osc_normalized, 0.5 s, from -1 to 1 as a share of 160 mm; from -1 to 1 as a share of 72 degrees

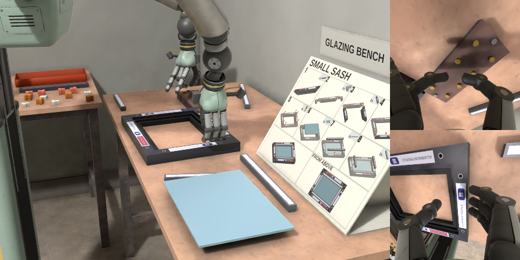R 509 -58 78, -7 29 -96, 24 -93 -29, 50, tips 0 -35 145, 23 33 147, 0 33 147, -23 33 146. L 489 433 71, 0 0 -100, 66 75 0, 21, tips 0 20 129, 23 -103 129, 0 -18 130, -23 -102 130. Base. Camera 365 -1301 548, 8 93 -35, 100 -9 -1

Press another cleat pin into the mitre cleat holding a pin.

[0.000, 0.000, 0.000, 0.000, 0.000, 0.000, 0.21, 0.000, 0.000, 0.000, 0.000, 0.000, 0.000, 0.000, 0.000, 0.000, 0.000, 0.000, 0.000, -0.004, 0.048, -0.089, -0.003, 0.002, -0.006, 0.66, 0.000, 0.000, 0.000, 0.000, 0.000, 0.000, 0.000, 0.000, 0.000, 0.000, 0.000, 0.000, 0.000, 0.000, 0.000]
